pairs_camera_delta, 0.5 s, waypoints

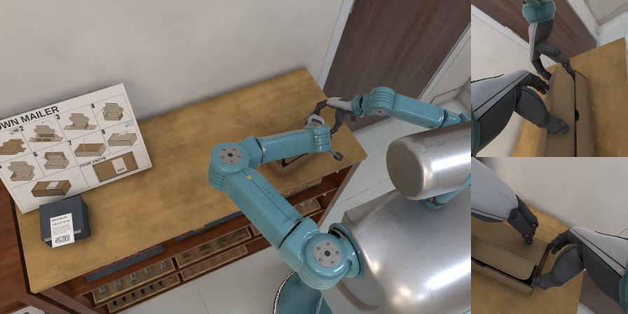R 300 -113 1333, -34 65 68, -53 -73 43, 66, tips 16 6 124, 21 88 126, 4 87 125. L 233 -64 1276, -19 37 91, -32 86 -41, 85, tips 16 2 125, 20 -100 125, 4 -97 125. Base. Camera 1964, 3 -50 -87

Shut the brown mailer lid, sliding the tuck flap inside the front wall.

R: position x=-1 y=+7 z=+7 rotation rx=+0.1 ry=+0.0 rz=-0.2 grip=+1 thumb thumb_x=-3 thumb_y=-1 thumb_z=+0 index index_x=+1 index_y=+1 index_z=+0 | L: position x=+3 y=+8 z=+3 rotation rx=-0.5 ry=+1.4 rz=+3.2 grip=-15 thumb thumb_x=-5 thumb_y=-6 thumb_z=+0 index index_x=+4 index_y=+7 index_z=+1 middle middle_x=+0 middle_y=+0 middle_z=+0 | base forward=+0 left=+0 turn_left=+0.0
